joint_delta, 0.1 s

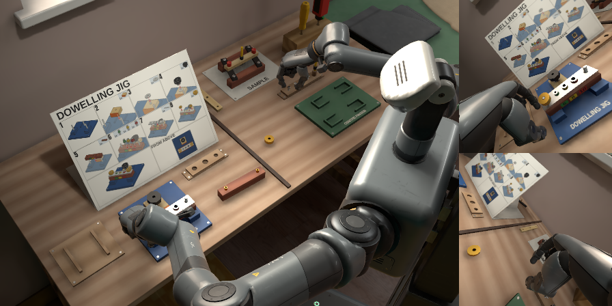R joints -27 63 21 135 55 -67 23, 442 -399 125, 0 0 -100, 100 6 0, 14, tips 17 25 123, 25 67 125, 6 44 75, -13 40 67. L joints 90 88 -115 123 49 -26 57, 559 242 83, 0 0 -100, -92 39 0, 21, tips 16 -20 123, 26 -71 125, 6 -44 75, -13 -40 66. Torso joints 655. Base. Camera 56 770 1226, 29 -58 -76, -89 -46 1

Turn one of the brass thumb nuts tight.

R498499502502500499500499t500499500i500500500m500500500r500500500 L503471507489491488527500t500500500i500499500m500500500r500500500 B500500500
